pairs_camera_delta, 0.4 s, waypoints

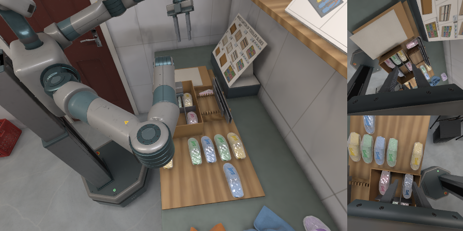R -11 -7 837, 10 71 70, -99 13 0, 49. L 58 -415 923, 18 88 45, 92 1 -39, 48. Base. Camera 1631, -8 -64 -76

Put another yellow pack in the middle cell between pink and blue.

R: position x=-23 y=+140 z=-92 rotation rx=+4.1 ry=-0.6 rz=+0.5 | L: position x=+0 y=+0 z=+0 rotation rx=+0.1 ry=+0.0 rz=+0.0 | base forward=+0 left=+0 turn_left=+0.0
